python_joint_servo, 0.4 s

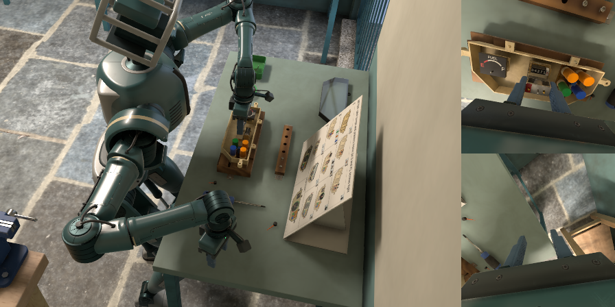R joints 82 107 -75 125 -84 95 -133, 268 -453 151, 0 0 -100, -47 -88 0, 49. L joints 103 33 -107 125 -87 75 -101, 332 90 90, 0 -1 -100, -20 -98 1, 44. Torso joints 381. Base. Camera 283 -1110 1256, 1 68 -74, 100 2 3
right.servo_j([1.437, 1.868, -1.311, 2.186, -1.460, 1.656, -2.323])
right.gripper.move(0.049)
left.servo_j([1.798, 0.580, -1.871, 2.190, -1.512, 1.311, -1.766])
left.gripper.move(0.044)
torso.move(0.381)
base.move(0.000, 0.000, 0.000)

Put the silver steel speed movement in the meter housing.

left.servo_j([1.779, 0.580, -1.886, 2.193, -1.541, 1.299, -1.751])
left.gripper.move(0.038)
